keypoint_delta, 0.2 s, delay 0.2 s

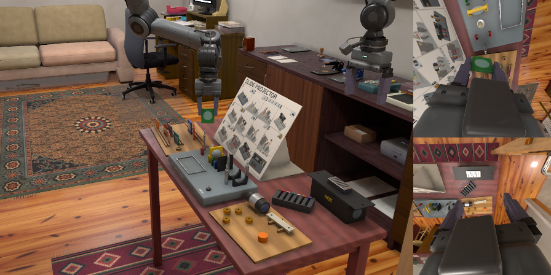R 435 332 1096, 0 100 0, 54 0 -84, 94. L 9 522 1489, 0 100 1, -100 0 1, 49. Base. Camera 718, 0 39 92, 100 -1 0

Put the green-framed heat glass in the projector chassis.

R500500500 L531515410505500484492500517 B500500500
